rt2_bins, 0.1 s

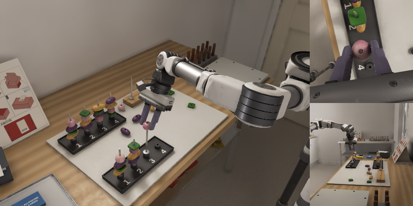R 666 244 1000, 9 41 -91, 98 -21 0, 30. Base. Camera 304 924 1643, 36 -73 -58, -88 -47 5

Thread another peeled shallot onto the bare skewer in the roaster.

0 128 128 118 128 128 128 190 128 128 128
